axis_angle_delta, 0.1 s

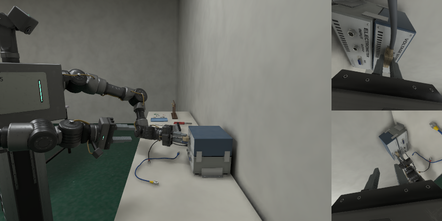R 552 260 256, 23 96 -17, -38 -8 -92, 42. L 533 623 142, 92 38 0, 0 0 100, 17. Camera 1137 -153 493, -68 71 -20, 72 69 1

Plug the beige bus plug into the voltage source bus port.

right position: -0.1 -0.1 0.0
left position: -0.2 -0.1 0.1; gripper: 2.7
